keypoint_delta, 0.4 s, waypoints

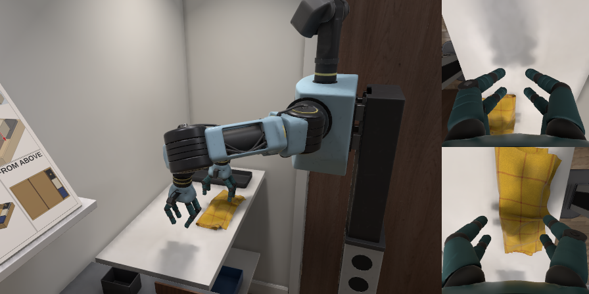R -24 628 1104, -8 100 3, 92 9 -38, 88, tips 18 -52 131, 19 52 131, -19 52 131, -19 -52 131. L -140 602 894, -7 100 2, -94 -7 35, 31, tips 18 23 131, 19 -24 131, -19 -23 131, -19 23 131. Base. Camera 702, -1 37 93, 100 3 0

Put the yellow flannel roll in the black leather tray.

R494539502513510495522493490t500500500i500500500m500500500r500500500 L500500500t500501500i500500500m500500500r500500501 B500500500
